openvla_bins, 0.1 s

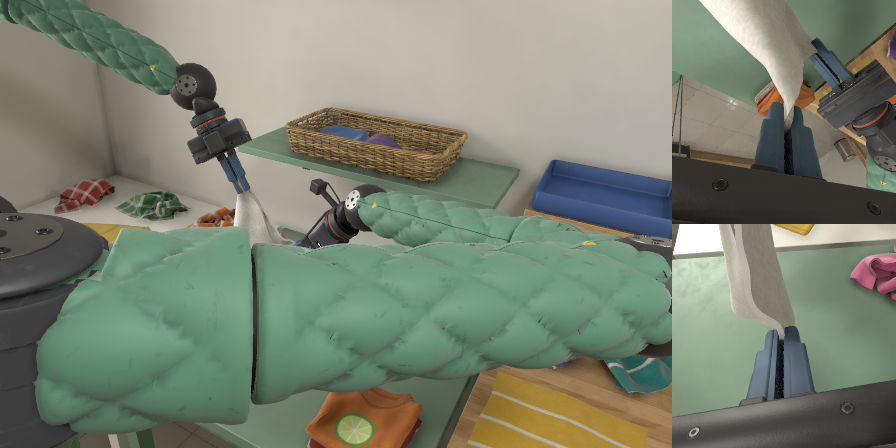R -81 50 1042, -68 38 63, 41 -52 75, 3. L -186 -75 982, 42 89 17, 91 -41 -9, 3. Base. Camera 1558, 3 -89 -46

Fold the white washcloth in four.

129 127 125 128 130 122 0 125 131 126 134 138 133 1 128 128 128
